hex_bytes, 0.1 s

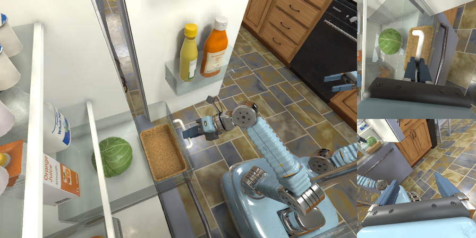R 829 672 670, -91 41 10, 21 26 94, 94. L 47 588 310, -75 66 1, 64 73 27, 12. Camera 721, 2 84 54, 100 -2 0

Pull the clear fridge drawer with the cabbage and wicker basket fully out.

8008008008008008000008078157E4800800800FFF
